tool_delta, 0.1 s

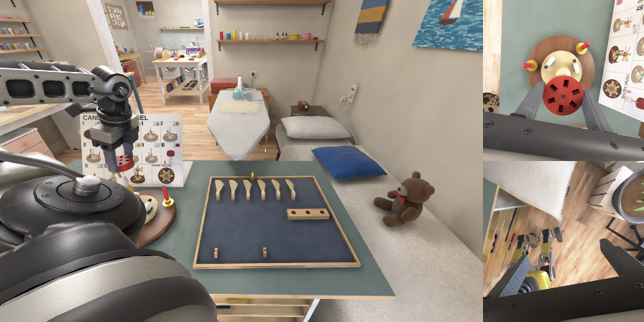R 405 84 -166, 0 100 0, 64 0 -77, 110. L -333 292 435, -26 97 3, 12 0 99, 57. Base. Head 50 34. Camera 538, 0 56 83, 100 0 0

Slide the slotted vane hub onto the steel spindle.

R500500500 L520500507500500500490 B500500500
